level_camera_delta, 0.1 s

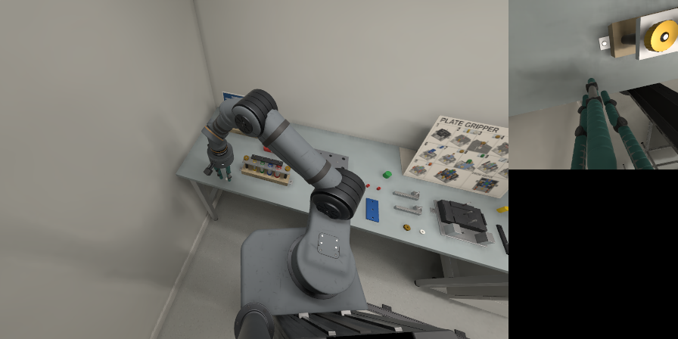R -134 778 459, 0 100 0, 98 0 22, 32. Camera 825, 0 84 54, 100 0 0

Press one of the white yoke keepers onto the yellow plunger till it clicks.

R501507500500500501500
